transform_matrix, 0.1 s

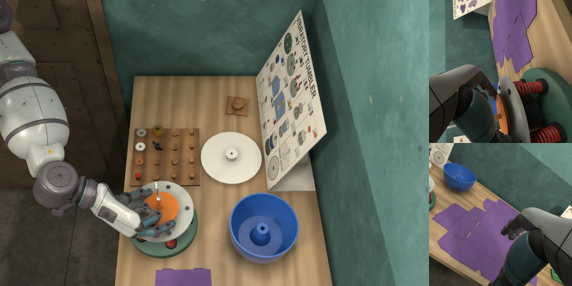R 563 -149 207, 0 -1 -100, 100 0 0, 119, tips 21 -14 152, 30 130 154, 6 130 154. L 689 208 112, 70 45 -56, -54 84 0, 55, tips 21 -7 154, 22 -109 155, 9 -56 78. Base. Camera 756 -258 1098, 7 55 -83, 100 -8 3
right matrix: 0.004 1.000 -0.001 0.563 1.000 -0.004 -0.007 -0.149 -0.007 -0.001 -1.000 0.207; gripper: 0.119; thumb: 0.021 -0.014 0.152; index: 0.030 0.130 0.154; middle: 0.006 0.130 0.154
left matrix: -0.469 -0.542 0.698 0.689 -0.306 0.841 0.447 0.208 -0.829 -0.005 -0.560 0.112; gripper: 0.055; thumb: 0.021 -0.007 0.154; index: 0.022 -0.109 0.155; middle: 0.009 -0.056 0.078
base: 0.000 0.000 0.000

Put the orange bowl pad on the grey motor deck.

right middle: 0.006 0.130 0.155
left matrix: -0.468 -0.542 0.698 0.689 -0.306 0.841 0.447 0.208 -0.829 -0.005 -0.560 0.112; gripper: 0.056; thumb: 0.021 -0.006 0.154; index: 0.022 -0.110 0.155
